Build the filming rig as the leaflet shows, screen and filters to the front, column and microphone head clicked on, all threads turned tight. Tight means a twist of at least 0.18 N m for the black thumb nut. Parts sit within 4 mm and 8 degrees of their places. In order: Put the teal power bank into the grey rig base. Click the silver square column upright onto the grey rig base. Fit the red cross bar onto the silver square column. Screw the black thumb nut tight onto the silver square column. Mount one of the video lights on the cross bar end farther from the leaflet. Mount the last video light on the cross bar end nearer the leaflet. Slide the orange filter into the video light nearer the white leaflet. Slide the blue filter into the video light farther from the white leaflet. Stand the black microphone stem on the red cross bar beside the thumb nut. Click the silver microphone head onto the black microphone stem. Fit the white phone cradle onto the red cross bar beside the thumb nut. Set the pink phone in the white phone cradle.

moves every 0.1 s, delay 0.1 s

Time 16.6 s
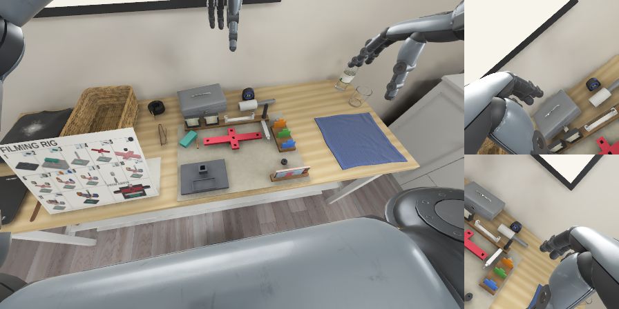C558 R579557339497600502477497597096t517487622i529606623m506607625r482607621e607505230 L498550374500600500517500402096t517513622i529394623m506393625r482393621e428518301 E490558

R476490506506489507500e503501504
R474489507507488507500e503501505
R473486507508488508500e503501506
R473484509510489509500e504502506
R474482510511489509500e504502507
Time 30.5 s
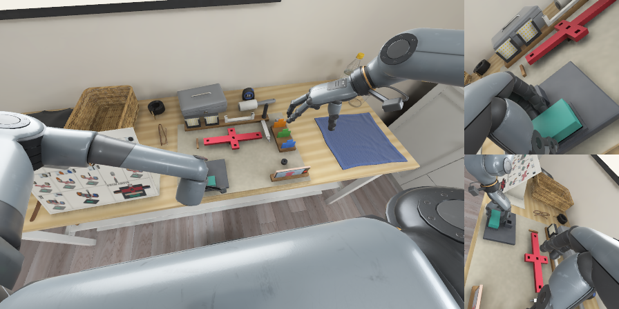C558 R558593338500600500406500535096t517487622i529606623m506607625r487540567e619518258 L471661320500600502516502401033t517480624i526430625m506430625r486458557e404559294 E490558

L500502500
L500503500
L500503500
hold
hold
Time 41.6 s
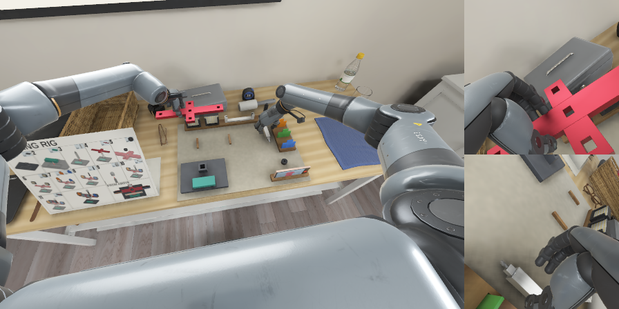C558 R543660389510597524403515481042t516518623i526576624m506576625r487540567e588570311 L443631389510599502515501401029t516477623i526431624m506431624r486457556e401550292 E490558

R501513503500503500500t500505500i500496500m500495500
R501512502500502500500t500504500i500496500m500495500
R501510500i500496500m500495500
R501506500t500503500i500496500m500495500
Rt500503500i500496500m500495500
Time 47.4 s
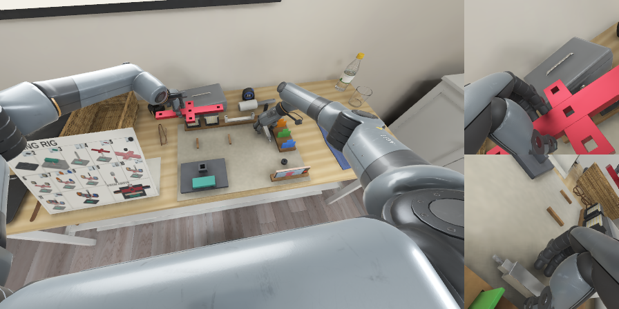C558 R541667393498598517402502481039t517514624i526569625m506569625r487540566e571578315 L443631389510599502515501401029t517477624i525431624m506432624r486457556e401550292 E490558

Ri499495500m500495500
Ri499494500m500495500
Ri499494500m500495500
Ri499494500m500495500
Ri499494500m500495500
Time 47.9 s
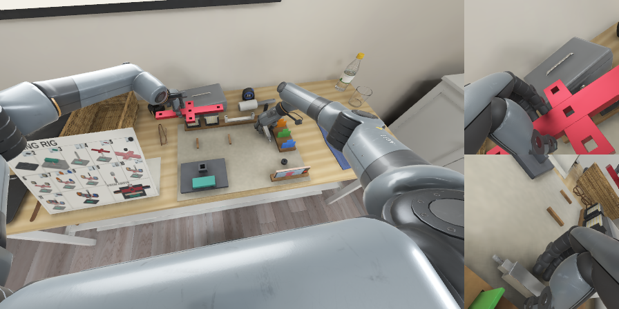C558 R541667393498598517402502481032t517514624i525562625m506563625r487540566e571578315 L443631389510599502515501401029t517477624i525431624m506432624r486457556e401550292 E490558

Ri499494500m500495500
Ri499494500m500495500
Rm500495500
Rt500509500i500496499m500498499
Rt501524496i499490496m500492496r500500498
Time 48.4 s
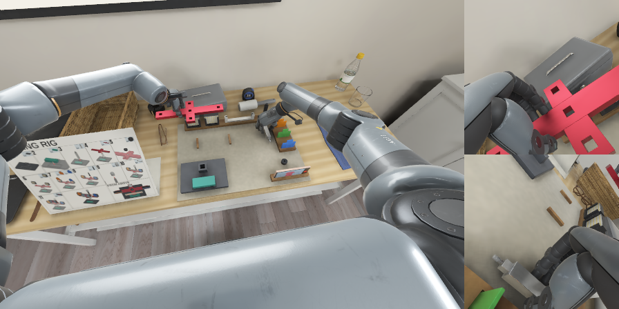C558 R541667393498598517402502481023t517514624i524553625m506554625r487540566e571578315 L443631389510599502515501401029t517477624i525431624m506432624r486457556e401550292 E490558

Rt500509500i500499500m500498500r500500501
Rt501515497i499492497m500494498r500500499
Rt503531491i499482492m500487493r500500498
Rt506546481i498474486m500480486
Rr500500497
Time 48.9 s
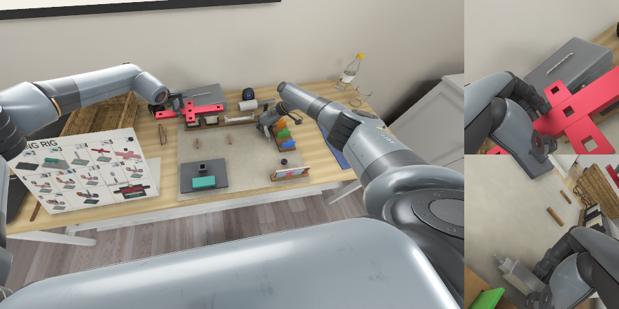C558 R541667393498598518402502481015t516520624i524551625m506552624r487540565e572578315 L443631389510599502515501401029t517477624i525431624m506432624r486457556e401550292 E490558

R499500499t506547479i498472485m500478486r500500497
Rm500478487
R499501499r500500497
hold
Rt507548479r500500497
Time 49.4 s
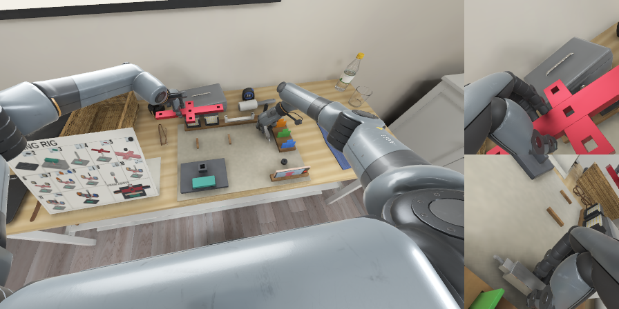C558 R541667393498598518402502481013t516521623i524550625m506551624r487540561e572578315 L443631389510599502515501401029t517477624i525431624m506432624r486457556e401550292 E490558

hold
hold
Ri498474486r500501499
hold
hold
Rt508548479r500501499
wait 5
R499499499
R499495499
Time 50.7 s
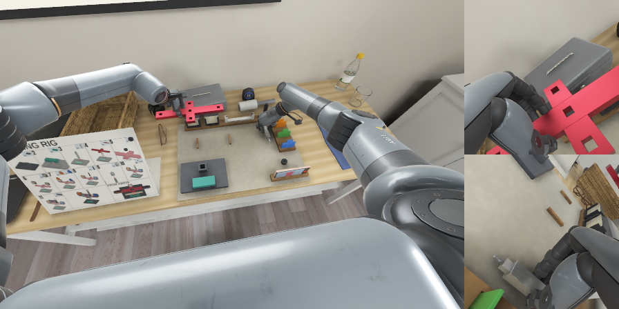C558 R541667393498598518402502481013t516521624i524550625m506550624r487542557e572578315 L443631389510599502515501401029t517477624i525431624m506432624r486457556e401550292 E490558

R500490500
R501487500
hold
R500497499
hold
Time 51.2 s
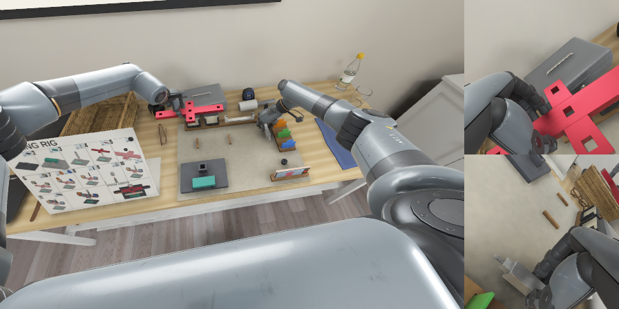C558 R541664393498598518402502481013t517521624i524550625m506550624r487542557e576577314 L443631389510599502515501401029t517477624i525431624m506432624r486457556e400550292 E490558

R500499500
R499497499499501500500
R494490496497504500500e509491501
R489483492493508499500
R479483486487514499500
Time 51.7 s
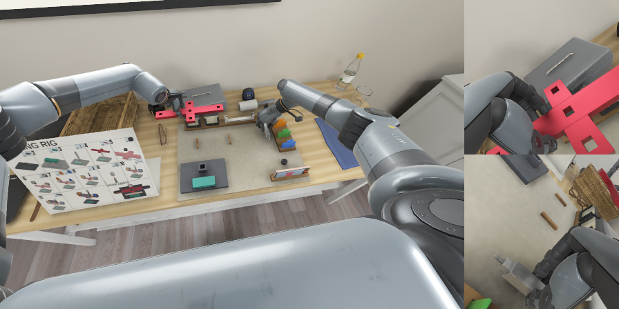C558 R540663392498599516402501482013t517521624i524550625m506550624r487542557e578575314 L443631389510599502515501401029t517477624i525431624m506432624r486457556e401550292 E490558

R470487480482519499500
R467489478479521501500
R467489478478522503500
R468490478479522505500
R468490478480522506500m500478485r500501500e505496499
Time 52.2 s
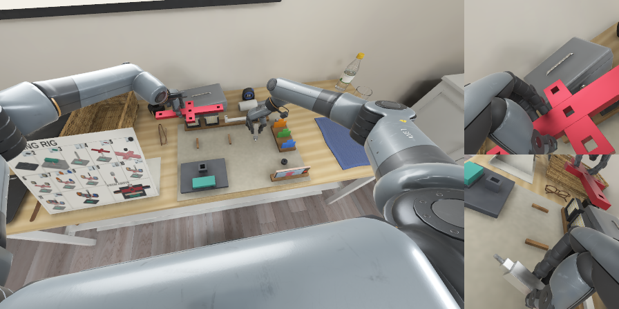C558 R526655382499599486401501514013t517521624i524550625m506550624r487542557e582571315 L443631389510599502515501401029t517477624i525431624m506432624r486457556e401550292 E490558

R469490477480522508500e508497497
R469490476480522510500e511501494
R470491475481522511500e514503491
R470490476483522513500e515504490
R470491475484522514500
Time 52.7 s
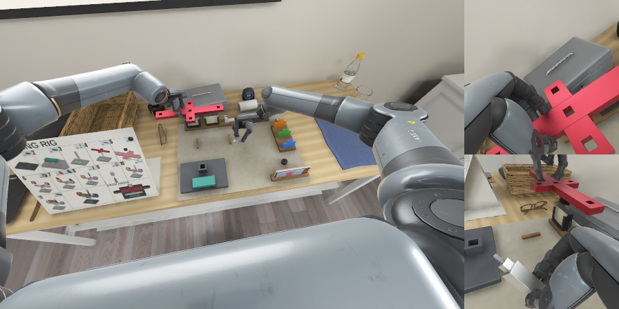C558 R506649367468583454418500557013t517521624i524550625m506550624r486543557e587571312 L443631389510599502515501401029t517477624i525431624m506432624r486457556e401550292 E490558

R470492474485522515500
R471492474486522517500
R470492473488522518500
R469492473490521519500
R469492472491521520500
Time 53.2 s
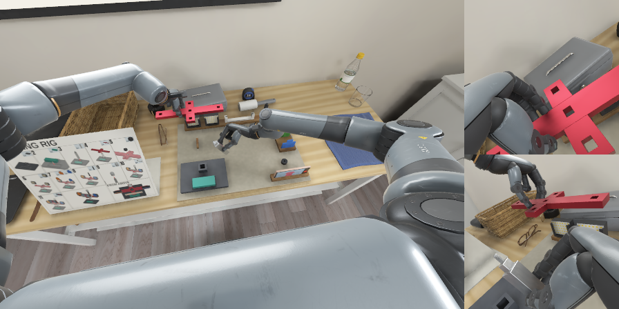C558 R487644353427554457449499586013t517521624i524550625m506550624r486543557e595577304 L443631389510599502515501401029t517477624i525431624m506432624r486457556e401550292 E490558

R469492472492521520500
R471494474495520519500
R481503483497514513500
R491512491499508507500
R497510497
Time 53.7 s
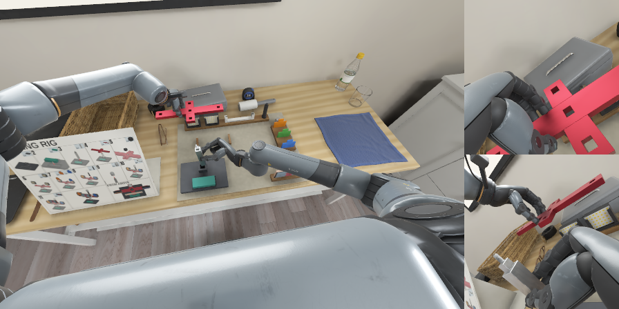C558 R471641341404521483482499598013t517521624i524550625m506550624r486543557e592601283 L443630389510599502515501401029t517477623i525431624m506432624r486457556e401550292 E490558

R499504499500501501500
hold
hold
hold
hold
